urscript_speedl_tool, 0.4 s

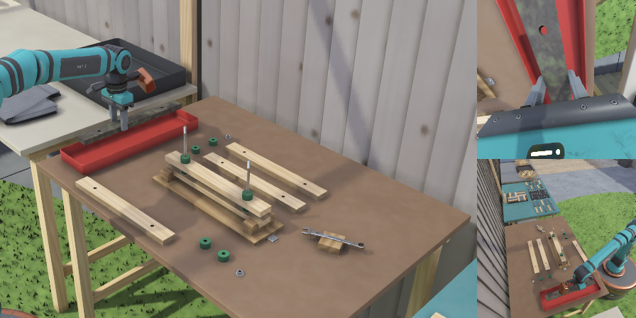R -362 960 1816, 0 100 -1, -72 0 69, 43. Camera 1052, 2 51 86, 100 -3 0

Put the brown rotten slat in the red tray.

speedl(in_tool([0.000, 0.001, 0.023, 0.00, 0.01, 0.01]), a=5)
rq_move(174)
